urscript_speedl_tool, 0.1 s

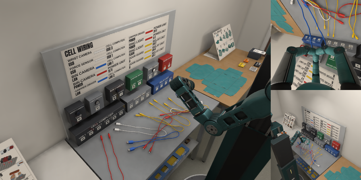R 285 717 939, -1 73 68, -99 8 -10, 0, tips 0 -7 138, 6 4 137, -8 4 139. Base. Camera 976, 1 61 79, 100 -1 0

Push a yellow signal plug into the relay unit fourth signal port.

speedl(in_tool([0.000, 0.000, 0.000, 0.00, 0.00, 0.00]), a=5)
rq_move(243)
set_thumb([0.000, 0.000, 0.000])
set_index([0.000, 0.000, 0.000])
set_middle([0.000, 0.000, 0.000])
set_base([0.000, 0.000, 0.00])
